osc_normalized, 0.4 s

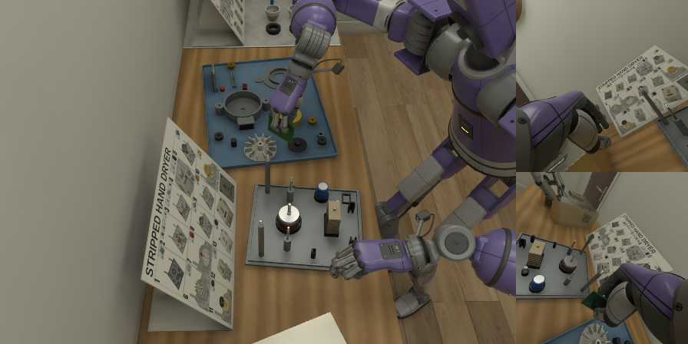R 455 -211 182, -1 -7 -100, 91 42 -4, 11, tips 15 34 123, 24 60 125, 6 60 124, -10 42 56. L 549 202 172, 54 -19 -82, -77 28 -57, 12, tips 15 -33 125, 23 -60 126, 6 -61 125, -10 -40 66. Base. Camera 882 518 1027, -27 -57 -78, -90 44 -1

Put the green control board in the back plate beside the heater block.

[0.064, 0.742, -0.027, -0.026, -0.002, 0.343, 1.00, 0.000, 0.000, 0.000, 0.000, 0.000, 0.000, 0.000, 0.000, 0.000, 0.000, 0.000, 0.000, 0.000, 0.000, 0.000, 0.000, 0.000, 0.000, 0.74, 0.000, 0.000, 0.000, 0.000, 0.000, 0.000, 0.000, 0.000, 0.000, 0.000, 0.000, 0.000, 0.000, 0.000, 0.000]
